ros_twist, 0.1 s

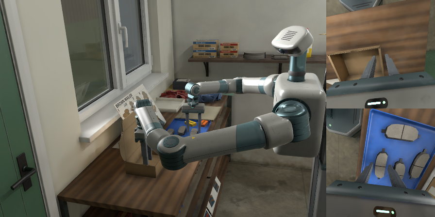R 570 -356 32, 0 0 -100, 100 9 0, 56. L 675 144 93, 0 0 -100, 3 100 0, 35. Base. Camera 167 1353 821, 31 -89 -34, -95 -31 -6

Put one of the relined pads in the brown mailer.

right_twist: {linear: {x: -0.003, y: 0.007, z: -0.008}, angular: {x: 0.00, y: 0.00, z: 0.00}}
right_gripper: {position: 0.056}
left_twist: {linear: {x: -0.006, y: -0.002, z: 0.002}, angular: {x: 0.00, y: 0.00, z: 0.00}}
left_gripper: {position: 0.035}
cmd_vel: {linear: {x: 0.000, y: 0.000}, angular: {z: 0.00}}
